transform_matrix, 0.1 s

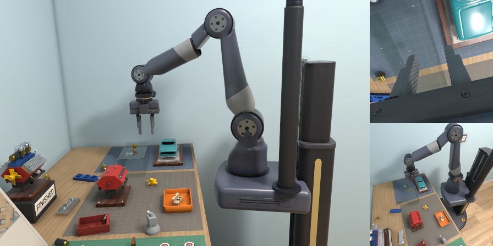R 452 -26 133, 0 -1 -100, -98 -21 0, 37. Base. Camera 82 1093 426, 18 -96 -22, -98 -18 -3
matrix: 0.210 -0.978 0.001 0.452 -0.978 -0.210 -0.012 -0.026 0.012 0.002 -1.000 0.133; gripper: 0.037
base: 0.000 0.000 0.000

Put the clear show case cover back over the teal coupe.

matrix: 0.210 -0.978 0.005 0.478 -0.978 -0.210 -0.007 0.008 0.008 -0.003 -1.000 0.132
